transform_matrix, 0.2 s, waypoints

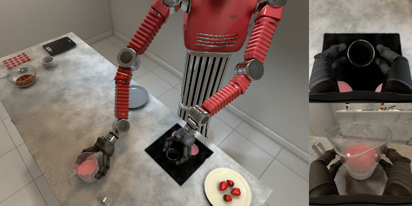R 682 -584 50, 82 -51 -27, -53 -85 0, 98, tips 18 -59 147, 18 55 147, -18 58 147, -18 -57 147. L 590 -205 34, 42 -44 -80, -72 -69 0, 71, tips 18 45 147, 18 -42 147, -18 -42 147, -18 42 147. Camera 1075 -281 936, -67 -2 -74, -4 100 1
right matrix: 0.235 -0.528 0.816 0.682 -0.142 -0.849 -0.509 -0.584 0.962 0.004 -0.274 0.050; gripper: 0.098; thumb: 0.018 -0.059 0.147; index: 0.018 0.055 0.147; middle: -0.018 0.058 0.147; ring: -0.018 -0.057 0.147
left matrix: 0.555 -0.720 0.416 0.590 -0.574 -0.694 -0.436 -0.205 0.603 0.003 -0.798 0.034; gripper: 0.071; thumb: 0.018 0.045 0.147; index: 0.018 -0.042 0.147; middle: -0.018 -0.042 0.147; ring: -0.018 0.042 0.147

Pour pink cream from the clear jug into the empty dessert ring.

right matrix: 0.236 -0.529 0.815 0.682 -0.142 -0.849 -0.509 -0.584 0.961 0.004 -0.275 0.051; gripper: 0.091; thumb: 0.018 -0.056 0.147; index: 0.018 0.050 0.147; middle: -0.018 0.054 0.147; ring: -0.018 -0.053 0.147
left matrix: 0.555 -0.720 0.416 0.590 -0.573 -0.694 -0.436 -0.205 0.603 0.003 -0.798 0.033; gripper: 0.063; thumb: 0.018 0.041 0.147; index: 0.018 -0.037 0.147; middle: -0.018 -0.037 0.147; ring: -0.018 0.037 0.147
